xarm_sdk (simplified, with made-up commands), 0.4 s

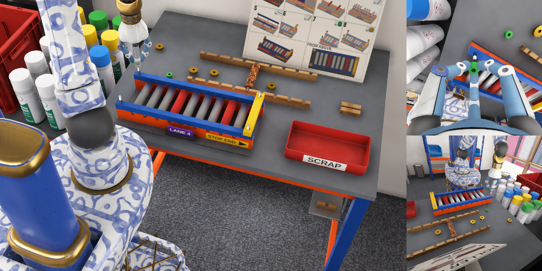R 463 99 131, -1 0 -100, 5 -100 0, 14, tips 0 -16 146, 13 7 145, -13 7 146. Base. Camera -529 -518 1077, 61 25 -75, 36 -93 -1
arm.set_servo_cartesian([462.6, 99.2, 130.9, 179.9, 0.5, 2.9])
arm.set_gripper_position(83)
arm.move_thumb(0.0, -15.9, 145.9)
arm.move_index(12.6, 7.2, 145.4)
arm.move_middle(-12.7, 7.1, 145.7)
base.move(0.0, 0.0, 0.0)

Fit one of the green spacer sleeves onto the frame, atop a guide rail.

arm.set_servo_cartesian([467.9, 100.2, 124.6, 179.9, 0.6, 2.9])
arm.set_gripper_position(0)
arm.move_thumb(0.0, -6.9, 141.9)
arm.move_index(3.6, 0.3, 140.4)
arm.move_middle(-3.5, -0.7, 140.7)
